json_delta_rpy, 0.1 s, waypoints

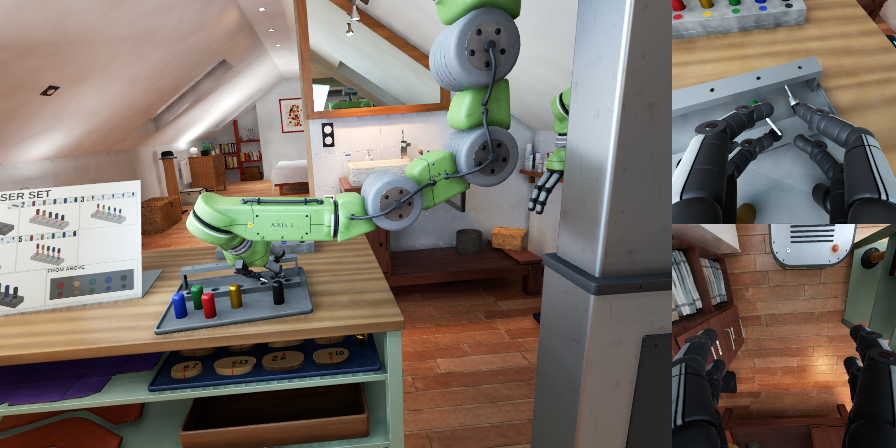R 356 -155 128, 0 0 -100, 0 100 0, 126, tips 18 -74 147, 18 74 147, -18 74 147, -18 -74 147. L 235 609 62, 74 -16 -66, -21 -98 0, 21, tips 18 19 147, 18 -18 147, -18 -18 147, -18 19 146. Base. Camera -585 448 369, 97 -1 -25, -3 -100 -7

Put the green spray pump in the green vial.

{"right": {"position": {"x": 0.3, "y": -0.7, "z": -0.5}, "rotation": {"roll": 0.1, "pitch": 0.0, "yaw": 0.0}}, "left": {"position": {"x": 11.8, "y": 7.5, "z": 10.3}, "rotation": {"roll": -1.3, "pitch": 6.2, "yaw": 16.6}, "grip": 0.19, "thumb": {"thumb_x": 0.0, "thumb_y": 0.8, "thumb_z": 0.0}, "index": {"index_x": 0.0, "index_y": -1.4, "index_z": 0.0}, "middle": {"middle_x": 0.0, "middle_y": -1.4, "middle_z": 0.0}, "ring": {"ring_x": 0.0, "ring_y": 1.3, "ring_z": 0.0}}, "base": {"forward": -0.3, "left": 0.0, "turn_left": 0.0}}
